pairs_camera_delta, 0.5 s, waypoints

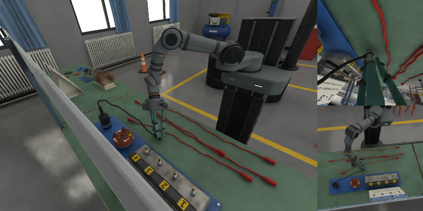R 1 159 798, 12 99 3, 23 -6 97, 32. Base. Camera 619, -7 -82 -57

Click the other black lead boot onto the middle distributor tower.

position x=+0 y=+6 z=+2 rotation rx=+0.3 ry=-0.5 rz=+1.0 grip=-32 | base forward=+0 left=+0 turn_left=+0.0
